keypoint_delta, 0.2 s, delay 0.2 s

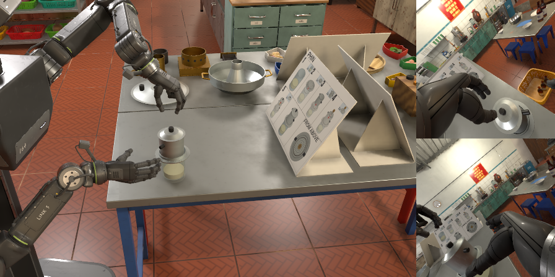R -181 678 943, 52 12 85, 85 0 -52, 81, tips 13 -11 103, 18 89 104, 3 90 105, -11 90 102, -24 88 86. L -112 586 1052, 2 100 -4, -99 2 13, 31, tips 12 -17 105, 20 -62 106, 6 -61 105, -9 -34 55, -18 -33 50. Base. Camera 836, 0 55 84, 100 0 0

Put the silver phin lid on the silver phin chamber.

R500500500504500498497500503t500500500i500500500m500500500r500499500l500501500 L500462499496500501505500500t500500500r500500499l500500501 B500500500
